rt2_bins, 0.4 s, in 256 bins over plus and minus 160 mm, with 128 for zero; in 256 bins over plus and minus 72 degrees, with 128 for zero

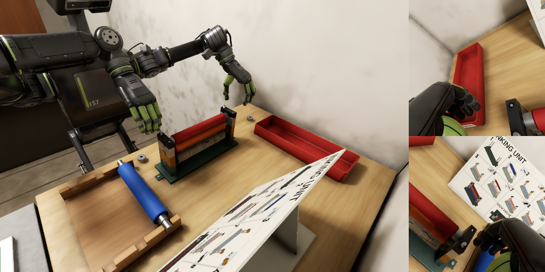R 399 16 1003, 0 0 -100, 99 12 0, 61, tips 15 9 124, 21 85 126, 4 85 125, -12 85 122, -28 88 109. L 447 356 990, -1 1 -100, -93 -36 0, 58, tips 15 -10 124, 21 -84 125, 4 -84 125, -12 -84 122, -28 -87 110. Base. Camera 867 -193 1321, -59 55 -60, 67 75 3

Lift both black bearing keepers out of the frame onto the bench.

0 163 139 124 128 128 114 62 128 125 128 128 132 128 128 132 128 128 131 128 128 132 127 133 101 134 128 128 110 64 128 133 128 128 124 128 128 124 128 128 124 128 128 123 127 128 128 128
